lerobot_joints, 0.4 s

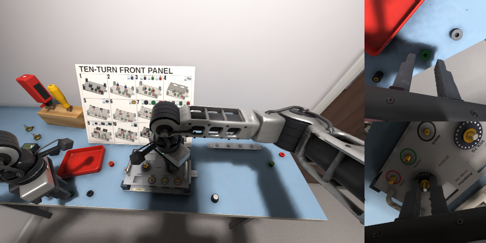R joints 67 9 -84 104 -112 97 134, 330 35 55, 0 -1 -100, 66 75 -1, 15. L joints 91 94 -115 134 -108 73 -5, 260 350 43, 0 0 -100, -74 -68 0, 31. Torso joints 448. Base. Head 0 46. Camera 121 0 473, 70 0 -72, 0 -100 0
{"right_j1.pos": 66.8, "right_j2.pos": 9.3, "right_j3.pos": -84.4, "right_j4.pos": 104.0, "right_j5.pos": -111.6, "right_j6.pos": 97.2, "right_j7.pos": 133.6, "right_grip.pos": 13, "left_j1.pos": 90.8, "left_j2.pos": 94.0, "left_j3.pos": -115.4, "left_j4.pos": 134.0, "left_j5.pos": -107.6, "left_j6.pos": 72.8, "left_j7.pos": -4.6, "left_grip.pos": 28, "t1.pos": 448.1, "forward.pos": 0.0, "left.pos": 0.0, "turn_left.pos": 0.0, "pan.pos": 0.1, "tilt.pos": 45.7}

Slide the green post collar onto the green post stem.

{"right_j1.pos": 63.6, "right_j2.pos": 8.9, "right_j3.pos": -81.5, "right_j4.pos": 104.4, "right_j5.pos": -114.6, "right_j6.pos": 100.2, "right_j7.pos": 161.7, "right_grip.pos": 6, "left_j1.pos": 90.8, "left_j2.pos": 94.0, "left_j3.pos": -115.4, "left_j4.pos": 134.0, "left_j5.pos": -107.6, "left_j6.pos": 72.8, "left_j7.pos": -4.6, "left_grip.pos": 28, "t1.pos": 448.1, "forward.pos": -0.1, "left.pos": 0.0, "turn_left.pos": 0.0, "pan.pos": 0.1, "tilt.pos": 45.7}
